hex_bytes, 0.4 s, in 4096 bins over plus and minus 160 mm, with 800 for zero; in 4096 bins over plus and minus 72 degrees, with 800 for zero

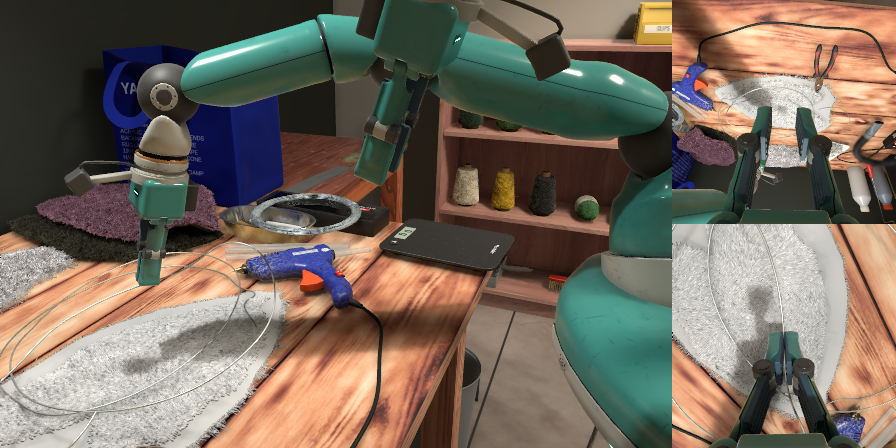R -253 325 654, -22 97 -9, -54 -5 84, 1. L 35 124 458, -27 95 17, -41 4 -91, 24. Camera 446, -1 37 93, 100 2 0

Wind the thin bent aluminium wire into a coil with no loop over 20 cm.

90A5C44877FE7FD85FFFF7DC7F07EA8166AC9EBC11
